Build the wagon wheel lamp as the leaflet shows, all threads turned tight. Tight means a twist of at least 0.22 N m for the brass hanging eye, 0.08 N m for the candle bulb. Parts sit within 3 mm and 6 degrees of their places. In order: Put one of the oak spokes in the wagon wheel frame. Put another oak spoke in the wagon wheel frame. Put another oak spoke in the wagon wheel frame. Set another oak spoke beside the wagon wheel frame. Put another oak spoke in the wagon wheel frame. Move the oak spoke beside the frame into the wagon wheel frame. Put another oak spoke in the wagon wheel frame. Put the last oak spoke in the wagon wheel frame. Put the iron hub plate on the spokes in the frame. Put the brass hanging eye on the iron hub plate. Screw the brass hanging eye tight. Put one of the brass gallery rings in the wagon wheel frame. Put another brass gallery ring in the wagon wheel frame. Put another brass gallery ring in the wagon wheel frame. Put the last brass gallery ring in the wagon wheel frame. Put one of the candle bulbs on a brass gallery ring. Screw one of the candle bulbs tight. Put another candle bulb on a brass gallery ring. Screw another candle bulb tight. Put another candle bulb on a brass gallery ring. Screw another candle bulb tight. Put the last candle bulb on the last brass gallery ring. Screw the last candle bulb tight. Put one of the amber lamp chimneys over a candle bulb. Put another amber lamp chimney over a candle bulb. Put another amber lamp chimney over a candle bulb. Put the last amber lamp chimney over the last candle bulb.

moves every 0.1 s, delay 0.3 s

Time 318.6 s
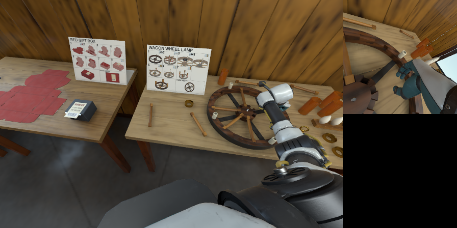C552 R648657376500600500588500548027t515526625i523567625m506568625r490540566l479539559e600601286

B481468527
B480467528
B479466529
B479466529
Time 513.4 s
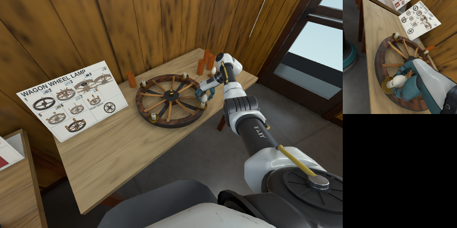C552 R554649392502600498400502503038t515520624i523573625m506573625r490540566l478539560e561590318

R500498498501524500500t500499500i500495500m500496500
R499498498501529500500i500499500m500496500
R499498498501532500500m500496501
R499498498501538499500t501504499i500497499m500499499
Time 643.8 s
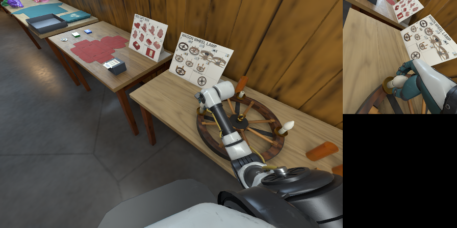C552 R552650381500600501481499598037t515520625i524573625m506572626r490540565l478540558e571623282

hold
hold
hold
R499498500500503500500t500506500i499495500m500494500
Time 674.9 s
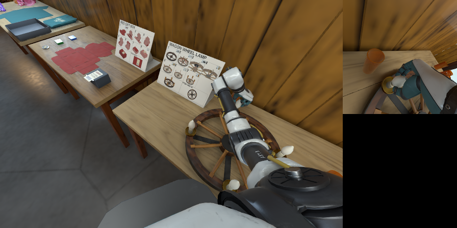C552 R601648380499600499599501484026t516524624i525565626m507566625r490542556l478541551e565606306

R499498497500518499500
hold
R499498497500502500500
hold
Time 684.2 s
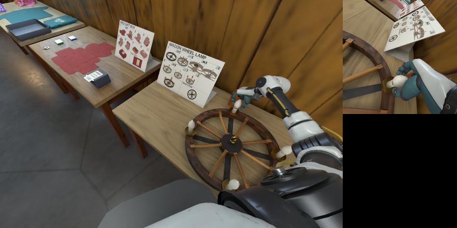C552 R601649381500600498433501574038t515520625i524573625m506573625r490540566l479539559e603594288

R500498498500477500500
R498497497500481500500
R497498497500489500500
hold
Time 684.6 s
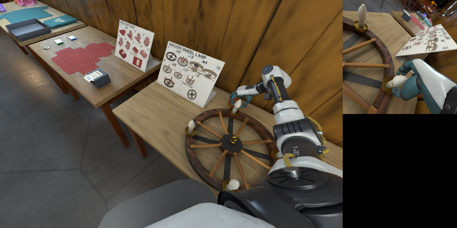C552 R601649381499600499412500547038t515520625i524573625m506573625r490540566l479539559e596592298

hold
hold
hold
hold
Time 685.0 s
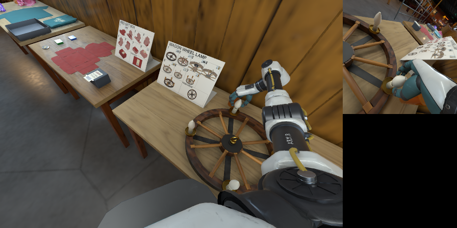C552 R600649381499600498405499531038t515520625i524573625m506573625r490540566l479539559e588587308

R498497497
R498497496
hold
hold
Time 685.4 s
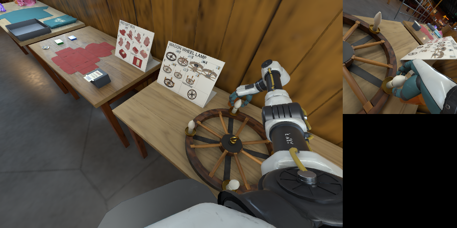C552 R600649381499600498405500531038t515520625i524573625m506573625r490540566l479539559e588587308

hold
R499497497500503499500t500506500i500495500m501495500
R499497498500507499500
R500498498500516499500t500506500i500495500m500495500
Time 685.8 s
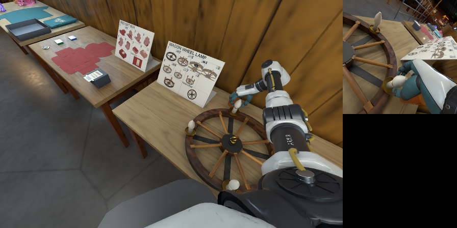C552 R600649380499600498405500531038t515520625i524573625m506573625r490540566l479539559e589588307

R499498498501524500500t500500499i500495500m500495500
R498498497501528500500t500502500i500499500m500499500
R498497497500530500500t501507499i499497499m500498499r500500499
R499498498500534500500t501513497i499495498m500496497r500500497l500500497
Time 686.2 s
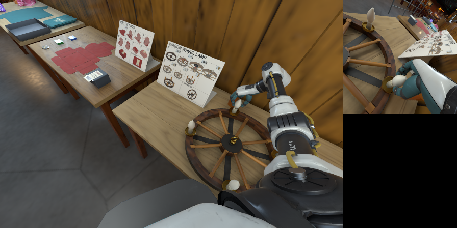C552 R601649381500600498411501545029t515525625i524569626m506569626r490540566l479539559e593591302

R500498499500536500500t502516496i499493498m500492497l501500497
R499498499501537500500r500500497
R499497500501537499500i498492498r500500497l501501498
R499497500501538499500l501500498
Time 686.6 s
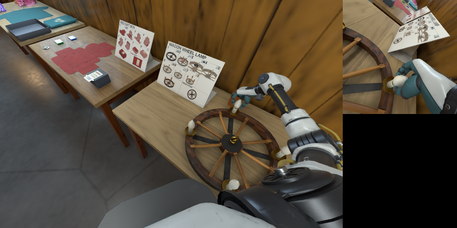C552 R600649380500600498443502582026t515527624i524567625m507569625r490540564l479539557e607593283

R499498500500539500500r500500497l500500498
R499498500500542500500t501512497i499493499m499493498r500500497l500500498
R500498500500545499500t501513497l500500498
R500498499500550499500t501514496i499492498m500492497r500501497l500501498
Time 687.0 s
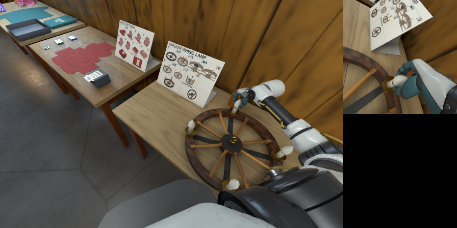C552 R600649380500600498491502600026t515526624i524567625m507568625r490540561l479539555e609596276

R500498499500553499500l500501498
R501498499500554498500
R501498499499555498500t500514496r499501499l500501499
R501498499499554498500
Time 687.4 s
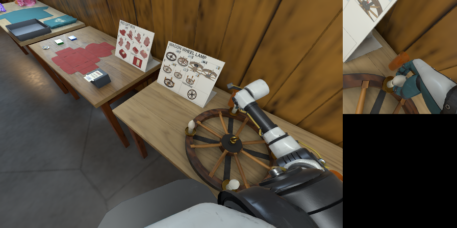C552 R601649381499600499547502588026t516527624i524567626m506568625r490541558l479540553e600606278

R501497498499553498500
R501497498500553498500i499494498m499494498r500502499
R500497497500551498500
R500497497500543499500
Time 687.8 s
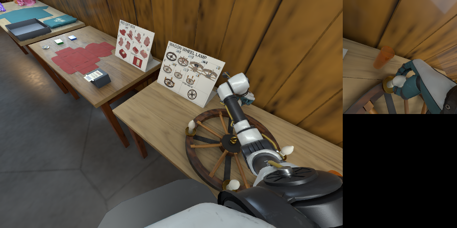C552 R601649381499600499597501524026t516525624i524566625m507567625r490542556l478541551e574614295

R500497497499534499500
R501497497499529499500
R501497497500525499500
R500497496500516499500
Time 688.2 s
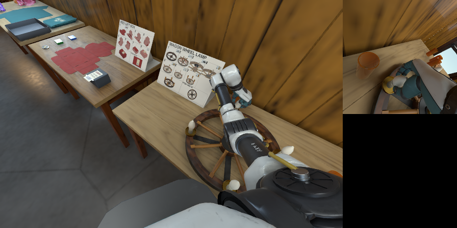C552 R601649380499600499593500464026t516526624i524566625m506567625r490543556l478541551e562603309

hold
hold
R499497497500500500500
hold
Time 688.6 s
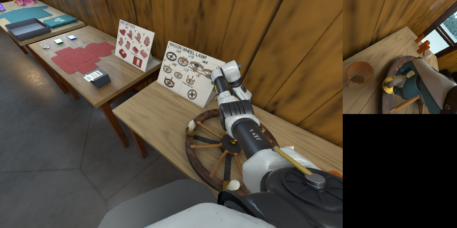C552 R601649380500600498582499443026t516526624i524566625m506567625r490543556l478541551e558593317

hold
hold
hold
R500497497501496500500t499508498i499496499m500497499
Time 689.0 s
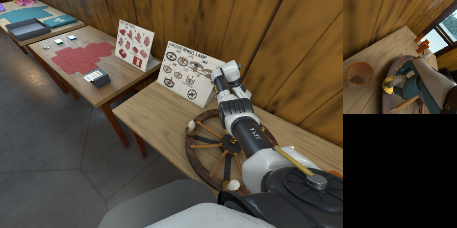C552 R601649380500600498582499443026t516526624i524567625m506567625r490543556l478541551e558592317

R501497497501492500500t500501500i500499500m500499500
R501498497500482501500t500498500i500502500m500502500
R500498497500473501500t500496500i500504500m500504500
R500498497500467501500i500504500m500504500
R500498498501460500500
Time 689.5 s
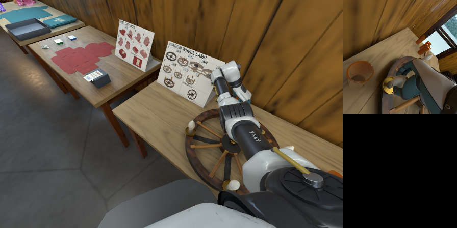C552 R601649380500600498588499452029t516524625i524567625m506568625r490543556l478541551e560598314

R500499500501453501500
R499499499500448501500
R499498499500446501500m500501500r500499502l500499503
R498498499501446501500i500501500l500499504
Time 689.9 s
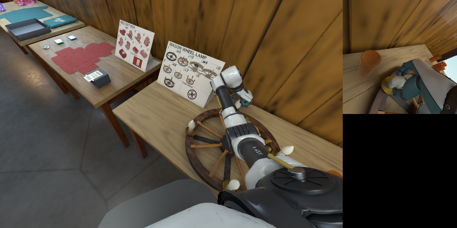C552 R601649380500600499600500503035t516521624i524571625m506572625r490543556l478541551e569611299

R498498499501446501500r500498506l500499503
R498498499500446501500i499501500r500499504l501498503
R498497499500446501500t499500500l501499503
R498497500501449502500r500500502l501499503
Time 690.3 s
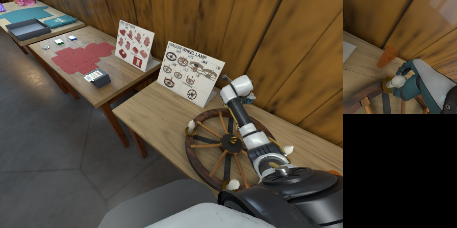C552 R601649381500600498577501564036t516521624i524572625m506572625r490542558l478540554e583614287

R499498500501454502500r500500502
R500498500500457502500r500500502l500500502
R500497500500460502500r500500502
R500497500500462502500r500500502
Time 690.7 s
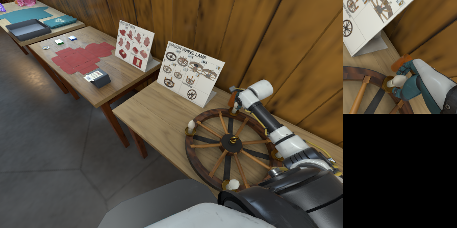C552 R600649380501600498515502599037t515521624i523572625m506573625r490541562l479539557e603603277

R500497500501463501500
R500498499501462501500r500499501
R500498499500462501500r500499501
R498498499500464501500
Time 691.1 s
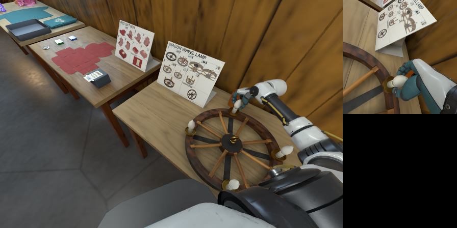C552 R600649380500600498455502589037t515521624i523572625m506573625r490541565l478539559e609593281

R497498499501469500500
R498498499501474500500
R499498498500476500500
R499498498500478500500
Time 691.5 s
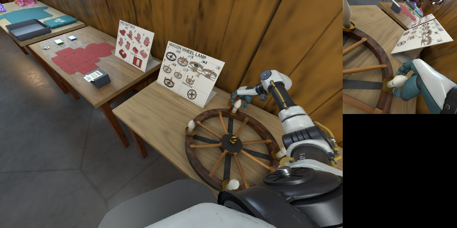C552 R600649380499600499419500558037t515521624i523572625m506573625r490540566l478539559e600594293

R498497498500484500500
R498497497
hold
hold
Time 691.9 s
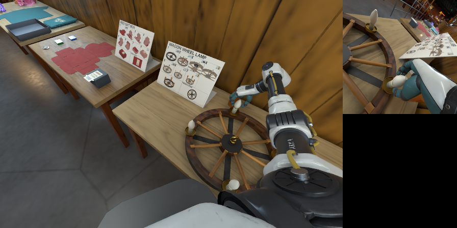C552 R600649381499600499405499532037t515521624i523572625m506573625r490540566l478539559e590588306

hold
R499498498500503499500t500505500i500496500m500495500
R498498498500507499500
R499498498500516499500t500505500i500496500m500495500
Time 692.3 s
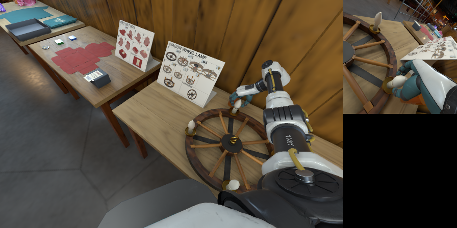C552 R601649380499600499405500531037t515521624i523572625m506573625r490540566l478539559e589588307

R499497498500524500500t500499500i500496500m501495500
R499497497500528500500i500496500m501495500
R499497497501531500500t501505499i500499500m500498499
R500498498501534500500t501512498i499497499m499495498r500500497l501501498
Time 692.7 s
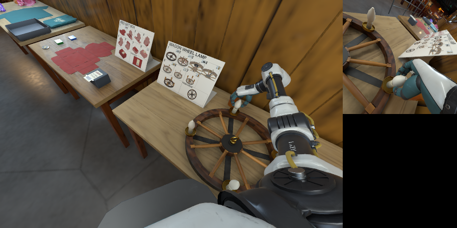C552 R601649380500600498413501549029t514524625i524568625m506568626r490540566l478539559e596593297

R500498499500536500500t502516496i499495498m499493496
R500498499500537500500t501513497i499494498m500492497r500500497l501501497
R499498499501537499500t501513497i499492498m500491497r500500497
R499498499501537499500r500500497l500500498
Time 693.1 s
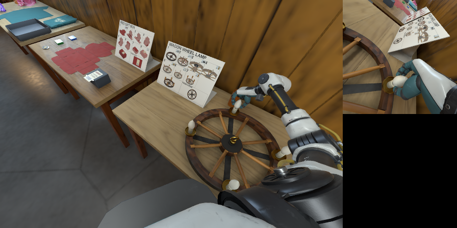C552 R600649380500600498443502582027t515526624i523568625m506568626r490540564l479540557e607593283

R499498500500540500500r500500497l500500498
R500498500500543500500t500513497r500500497l500500498
R500498499500546499500
R500498499500549499500r500501497l500501498
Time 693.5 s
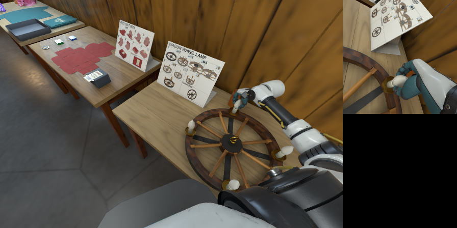C552 R600649380500600498491502600026t515526624i524567625m506568626r490540561l479540555e609596276

R501498499500553499500
R501498499500554498500
R501498499499555498500r499501499l500501498
R501498498499554498500
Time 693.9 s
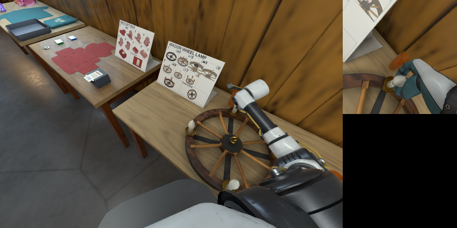C552 R601649381499600499547502588026t515526624i524567625m506568626r490541558l479541553e600606278

R501498498499554498500
R501498497499552498500t499514496i499494498r500502499
R500498497500550498500
R500498497500543498500
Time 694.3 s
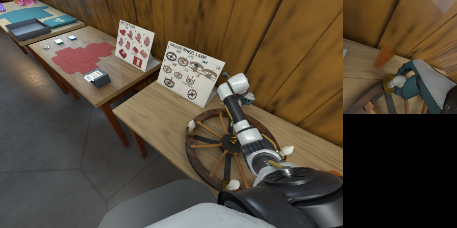C552 R601649381499600499597501524026t515525624i524567625m506567626r490542556l478542551e574614295

R500497497500533499500
R500498497500528500500
R500498497500525500500
R500497496500517499500
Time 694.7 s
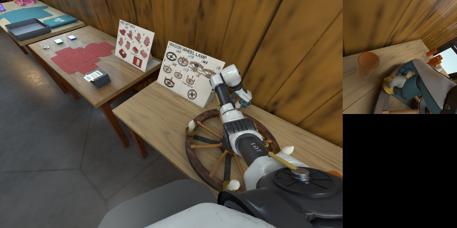C552 R601649380500600499594500465026t515525624i524566625m506567626r490543556l478542550e562603309

hold
hold
Rt498515497i499494499m500493497
hold
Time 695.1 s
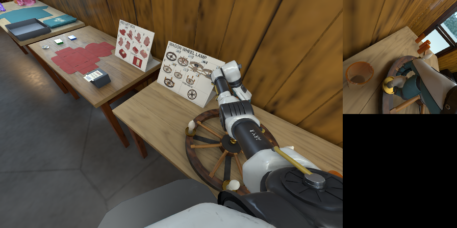C552 R601649380500600499582499443026t515525624i524566625m506567626r490543556l478542550e558593317

R499497497500500500500
hold
hold
hold
R500498497500496500500t499509498i499496499m500495498
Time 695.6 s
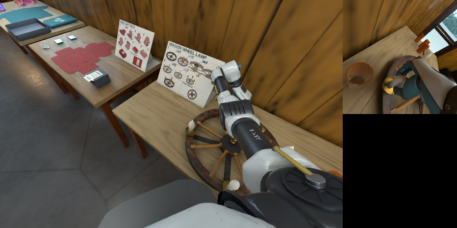C552 R601649380500600499582499442026t514525624i524567625m506567626r490543556l478542550e558593317

R500498497500491500500t500501500i500499500m500499500
R500498497500482501500t500498500i500502500m500502500
R500498497500474501500t500496500i500504500m500504500
R500498497500469501500t500496500i500505500m500505500
R500498499500462500500i500503500
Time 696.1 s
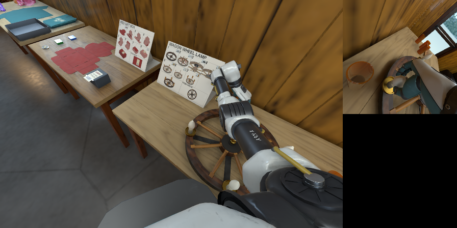C552 R601649380500600499586499449028t515524625i524567625m506567626r490543556l478542550e560598313

R500499500500453500500
R499499499501448501500i500501500m500501500r500499502l500499501
R499498499501446501500t500501500r500498506l501498505
R499498499501446501500m500500499r500499504l500498504
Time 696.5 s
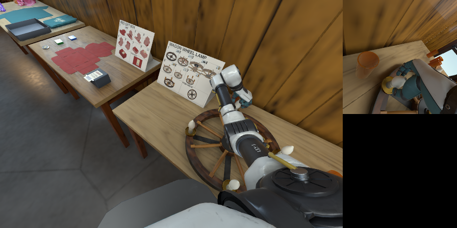C552 R601649380500600498600500493037t515520625i524572625m506572626r490543556l478542550e568611300

R498498499500446501500r500497504l501499506
R498498499500446501500r500498504l500499504
R498498499500445502500l501499504
R498497499501449502500l500500502
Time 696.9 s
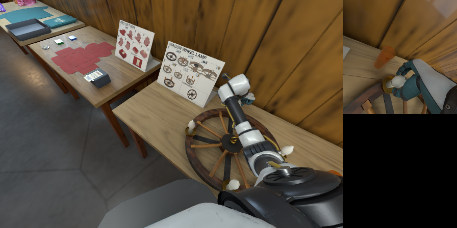C552 R601649381500600498578501562037t515521625i524573625m506573625r490542560l478540555e587613284

R499497500501453502500r500500502
R499497500501457502500l500500501
R500497500500459502500r500501501
R501498500500462501500r500501501
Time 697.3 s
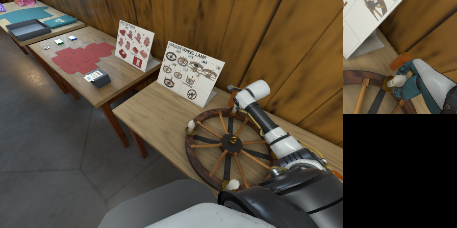C552 R600649380501600498517502599037t515521625i524573625m506573625r490539564l478539559e606600276

R500498500500462501500
R500498500500462501500
R499497500501461501500
R498498499501464501500
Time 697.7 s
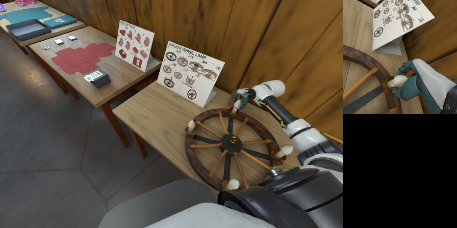C552 R600649380500600498468502595037t515521625i524573625m506573625r490540565l478539560e609594279

R498498498500469501500
R498498498500474500500
R499498499500476500500
R499498498500477500500
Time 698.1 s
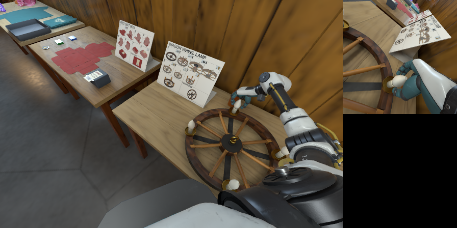C552 R601649380500600499422501563037t515521625i524573625m506573625r490540566l478539560e600594293

R497497498500483500500
R497497497
hold
hold
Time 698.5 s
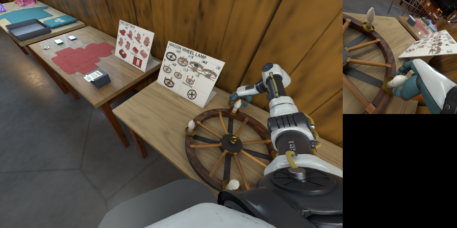C552 R600649381499600498406500535037t515521625i524573625m506573625r490540566l478539560e589588306

hold
R499498498500503500500t500506500i500495500m500496500
R499498498500507500500
R500498498500516499500t500506500i500495500m500496500
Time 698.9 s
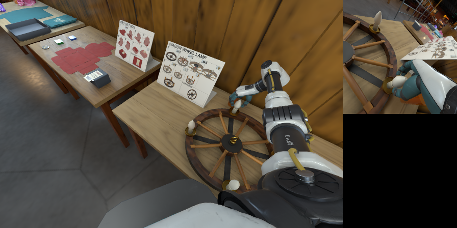C552 R600649380500600498405500531037t515521625i524573625m506573625r490540566l478539560e589588307

R499498497501523499500t500500499i500495500m500496500
R499497497501527500500i500499500m500496500
R499497497500529500500t501504499i499499500m500499500
R499498499500533500500t501512498i499497499m500497499r500500499l501500499
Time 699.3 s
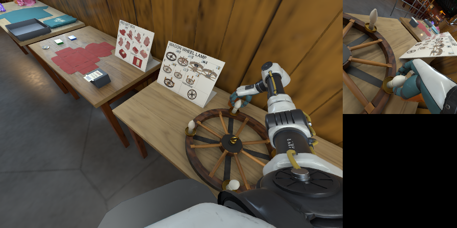C552 R601650380500600498409501541029t515524625i524568625m506569625r490540566l478539560e593591302

R500498499500536499500t502519496i499493498m500494497r500500497l501500497
R499498499501537499500t502518496i499491498m500492497
R499498500501537500500t501514497i499493498m500493497r500500497
R499498500501538500500t501512497r500500497l501501497
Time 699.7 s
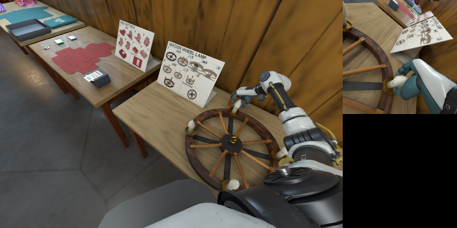C552 R600649380500600498432502573028t515525624i524568626m506569626r490540566l479539560e604594287

R499498500500539500500t501514496i499492498m499492497
R499498500500542500500r500500497
R500498500500545499500t501516496r500500497l500500498
R500498500500549499500t501518495i498491497m500491496l500500498
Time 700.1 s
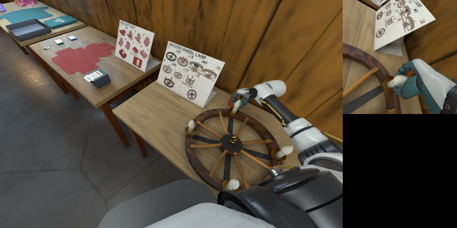C552 R600650380500600498477502597026t515527624i524568626m507569625r490540562l479539556e609595278

R501498500500552498500m500491497r500501497l500500498
R501498500500554498500l500501498
R501498499500555498500
R501498499500554498500
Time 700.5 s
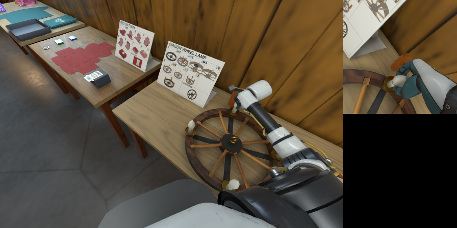C552 R600650381499600498537502593026t515527624i524567625m506568625r490540559l479540553e600606278

R501498498499554498500t500518495i499491498r499501499l500501499
R501498498499553498500
R501498497499552498500
R501498497500543498500r500502500
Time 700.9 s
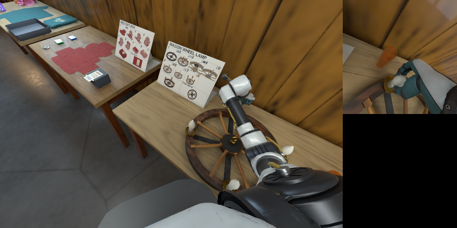C552 R601650381499600499594501535026t515527624i524567625m506568625r491541557l479541551e574614294

R501498496500534499500
R501498496500528499500
R501498496499526499500
R501498495499518500500
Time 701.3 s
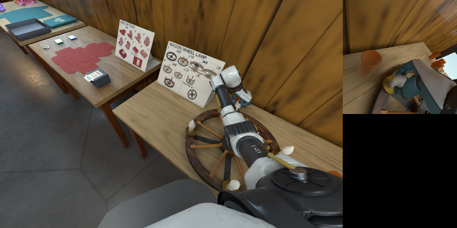C552 R601650380500600499596500471026t513526624i525566625m506568625r490543556l478542551e562603309

R500498495500508500500t506519495
hold
Rt508519495
hold
